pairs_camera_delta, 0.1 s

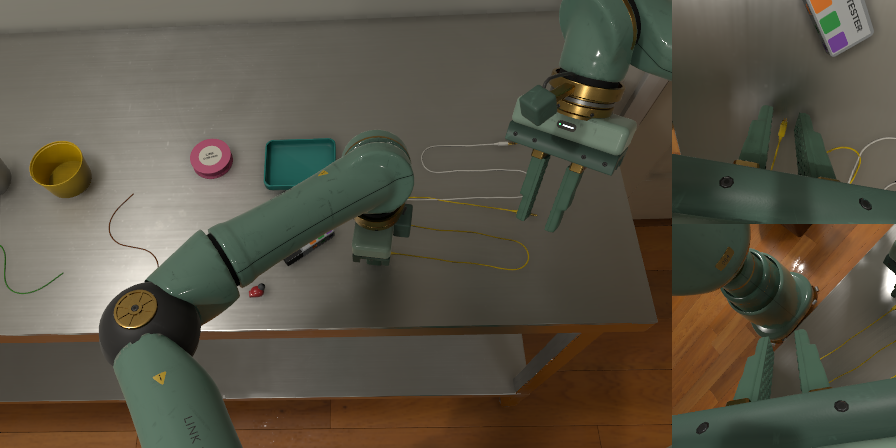R 223 -11 666, -16 87 48, -81 -39 44, 22. L 56 34 863, 5 44 90, 14 -89 43, 22. Camera 811, -5 -44 -90

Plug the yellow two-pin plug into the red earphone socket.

R: position x=+0 y=+0 z=+0 | L: position x=+2 y=+0 z=+3 rotation rx=+0.1 ry=+0.1 rz=-0.1
